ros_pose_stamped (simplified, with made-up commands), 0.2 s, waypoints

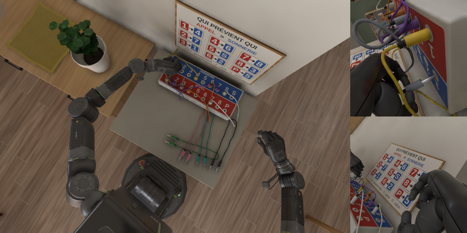R 611 -172 197, 33 72 -60, 25 55 80, 10, tips 17 29 106, 18 65 108, 6 43 74, -10 41 66, -21 39 60. L 682 334 110, 92 0 -39, 0 100 0, 1, tips 18 -35 106, 18 -58 109, 7 -45 62, -10 -43 55, -22 -42 51. Base. Camera 339 71 1050, 12 10 -99, 64 -77 0
right_pose: {position: {x: 0.6114, y: -0.1720, z: 0.1969}, orientation: {x: 0.190, y: 0.875, z: 0.435, w: 0.097}}
right_gripper: {position: 0.0104}
right_thumb: {thumb_x: 0.0173, thumb_y: 0.0286, thumb_z: 0.1061}
right_index: {index_x: 0.0177, index_y: 0.0649, index_z: 0.1079}
right_middle: {middle_x: 0.0058, middle_y: 0.0431, middle_z: 0.0741}
right_ring: {ring_x: -0.0100, ring_y: 0.0407, ring_z: 0.0656}
right_little: {little_x: -0.0210, little_y: 0.0393, little_z: 0.0596}
left_pose: {position: {x: 0.6824, y: 0.3345, z: 0.1103}, orientation: {x: 0.003, y: 0.832, z: 0.000, w: 0.554}}
left_gripper: {position: 0.0013}
left_thumb: {thumb_x: 0.0181, thumb_y: -0.0351, thumb_z: 0.1059}
left_index: {index_x: 0.0183, index_y: -0.0575, index_z: 0.1086}
left_middle: {middle_x: 0.0067, middle_y: -0.0453, middle_z: 0.0624}
left_ring: {ring_x: -0.0099, ring_y: -0.0431, ring_z: 0.0553}
left_little: {little_x: -0.0223, little_y: -0.0419, little_z: 0.0510}
base: {forward: 0.0000, left: 0.0000, turn_left: 0.000}

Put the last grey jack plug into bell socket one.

right_pose: {position: {x: 0.6111, y: -0.1718, z: 0.1970}, orientation: {x: 0.190, y: 0.875, z: 0.435, w: 0.097}}
right_gripper: {position: 0.0106}
right_thumb: {thumb_x: 0.0173, thumb_y: 0.0286, thumb_z: 0.1060}
right_index: {index_x: 0.0169, index_y: 0.0648, index_z: 0.1078}
right_middle: {middle_x: 0.0057, middle_y: 0.0432, middle_z: 0.0743}
right_ring: {ring_x: -0.0100, ring_y: 0.0410, ring_z: 0.0653}
right_little: {little_x: -0.0215, little_y: 0.0393, little_z: 0.0591}
left_pose: {position: {x: 0.6747, y: 0.3341, z: 0.1100}, orientation: {x: 0.003, y: 0.833, z: 0.000, w: 0.554}}
left_gripper: {position: 0.0000}
left_thumb: {thumb_x: 0.0191, thumb_y: -0.0467, thumb_z: 0.1001}
left_index: {index_x: 0.0205, index_y: -0.0451, index_z: 0.1017}
left_middle: {middle_x: 0.0067, middle_y: -0.0447, middle_z: 0.0619}
left_ring: {ring_x: -0.0100, ring_y: -0.0432, ring_z: 0.0550}
left_little: {little_x: -0.0213, little_y: -0.0410, little_z: 0.0507}
base: {forward: 0.0001, left: -0.0001, turn_left: 0.000}
